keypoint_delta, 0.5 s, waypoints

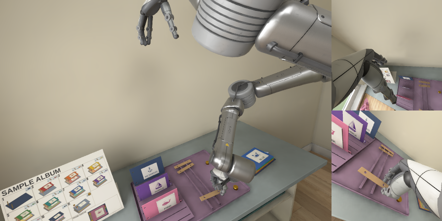R 127 637 524, 0 100 0, -33 0 94, 15, tips 16 35 134, 24 66 135, 7 66 136, -11 61 131. L -14 -16 617, 0 100 0, 87 0 -49, 104, tips 9 10 133, 25 -112 135, 6 -113 135, -11 -113 131. Base. Camera 690, -7 38 92, 98 18 0

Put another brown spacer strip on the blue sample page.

R566464538488501512515501486t501520493i499490497m500492497r500500500 L500500500500500501500500501 B500500500
